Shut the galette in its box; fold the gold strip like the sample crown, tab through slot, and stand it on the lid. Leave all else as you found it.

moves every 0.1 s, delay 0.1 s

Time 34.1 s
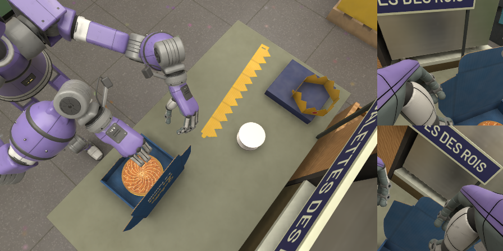C571 R468669291513599490579483441022t516528624i521563624m504565625r488568622e381658278 L489685312467585458423501563032t515479624i521431625m504431625r488430622e454697390

R547497492e521477544 L520495476494497505500t500499500i500499500m500499500
R537499491t500497501e518480542 L516496479495497504500
R526501491e515489537 L512498484496497503500m500497501
R514500494e508494522 L506498491
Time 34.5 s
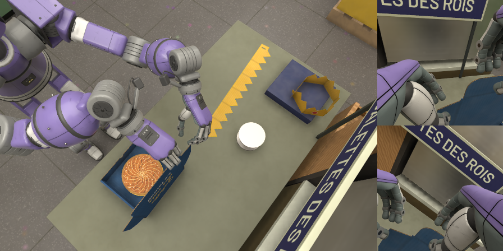C571 R486667288512599490579484441026t515527624i521567625m504567625r488568622e390650296 L497682302462578451420499561025t515472624i521433625m504431625r488430622e454691382

R506501497 L502500496
Lt500501500
hold
hold
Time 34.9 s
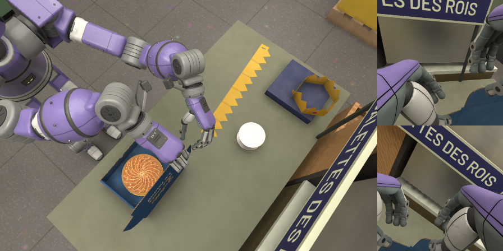C571 R489667287513599490579483441026t515526625i521567625m504567625r488568622e392648302 L499682300462577448419500559029t515475624i521431625m504431625r488430622e453690381

hold
R501505499500501500500 L498505497t500496500i500504500m500505500r500505500
R501510499 L496510493
R501514500 L493517488500501500500t500496500i500504500m500505500r500505500
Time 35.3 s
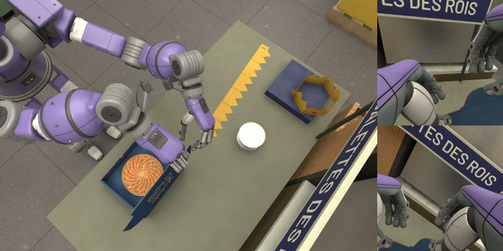C571 R490668287514599490579483441026t515526625i521567625m504567625r488568622e392649302 L498683299462577448419500559025t515474624i521433625m504433625r488433622e453690381

R500515500e497505489 L490522485t500497500i500504500m500505500r500505500
R499515501e497504489 L491521485t500497500i500504500m500505500r500505500
R498513501 L493516488t500497500i500505500m500505500r500505500
R497509503 L496508494t500496500i500505500m500505500r500505500
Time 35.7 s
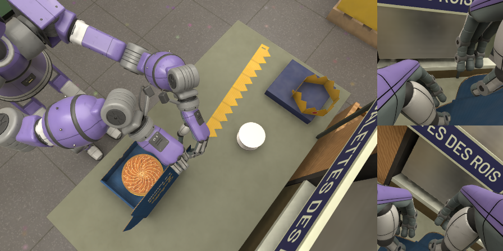C571 R489674287514599489579483440026t515526625i521567625m504567625r488568622e391651298 L495691294462577449420500560015t515470624i521438625m504439625r488439622e451695379

R496505503 Lt500496500i500505500m500505500r500505500
Lt500496500i500505500m500505500r500505500
R498500502 Lt500496500i500505500m500505500r500506500
R499500501 Lt500496500i500505500m500505500
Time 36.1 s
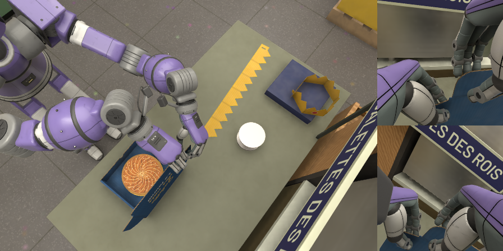C571 R488676288514599490579483441026t515526625i521567625m504567625r488568622e390652295 L494692293462577449420500560005t515465624i521444625m504446625r488446622e451697378

Lt500496500i500504500
Lt500498499i500502499m500501499r500503499
Lt501490497i500505498m500502498r500504499
Lt502483493i500508496m500505497
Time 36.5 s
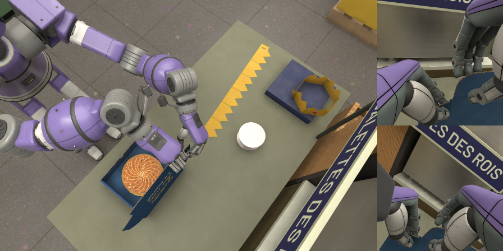C571 R488676288514599490579483441026t515526625i521567625m504567625r488568622e390652294 L494692293462577449420500560000t515463624i521448625m504448625r487449622e451697378

Lt502481492i499509495r501503499
Lt502481493i499510496m501506498r501504498
Lt502482493
L500500500500500501500
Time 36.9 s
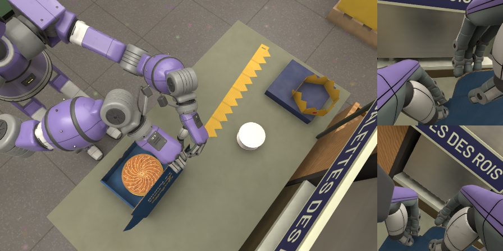C571 R488676288514599490579483441026t515526625i521567625m504567625r488568622e390652294 L494692293462577449420500560000t515461624i521449625m504449625r487450622e451697378

R499500500 Lr501503499
R499500501 L500501500
R498500501e497497497 L499502500
R495501504498500498500e493498489 L499503500
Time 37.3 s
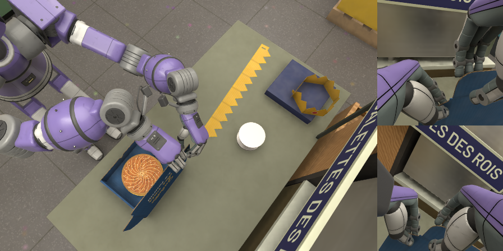C571 R488676288514599490579483441026t515526625i521567625m504567625r488568622e390652294 L494692293461576449420500560000t516461624i521449625m505450625r488451622e451697378

R491501507495500494500e488498479 L500504499
R486505510492500490500 L500504499
R482509513490500487500
R482515514489500486500
